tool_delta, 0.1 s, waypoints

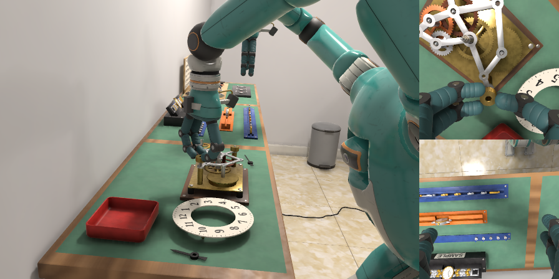R 124 143 1235, 0 100 0, -8 0 -100, 126, tips 0 -75 146, 12 74 147, -12 74 147. L -4 276 754, 0 100 0, 55 1 -84, 11, tips 0 15 129, 12 -12 131, -12 -14 131. Base. Camera 355, 1 30 96, 100 -5 0

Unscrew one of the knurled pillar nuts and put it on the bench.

R500501500 L495499487500500515489t500496498i500503498m500506496 B501501500
